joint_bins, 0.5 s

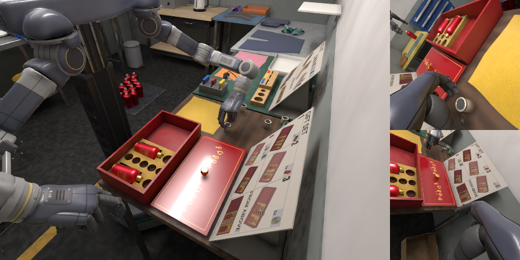R joints 82 69 -56 73 93 -98 -62, 425 -479 203, 0 0 -100, 65 76 0, 96, tips 15 -12 123, 23 106 124, 6 106 125, -10 40 66, -21 39 60. L joints 38 58 -70 67 90 -85 -91, 513 139 57, 13 -5 -99, 34 94 0, 43, tips 15 -18 125, 24 -75 126, 6 -76 125, -10 -40 66, -21 -39 60. Torso joints 578. Base. Camera 715 -550 631, -35 66 -66, 88 47 0

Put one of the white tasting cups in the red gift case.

128 128 128 128 128 128 128 255 128 128 128 128 128 128 128 128 128 128 128 128 128 128 128 127 124 127 124 125 131 123 88 128 124 128 128 132 128 128 131 128 128 128 128 128 128 128 128 128 128 128
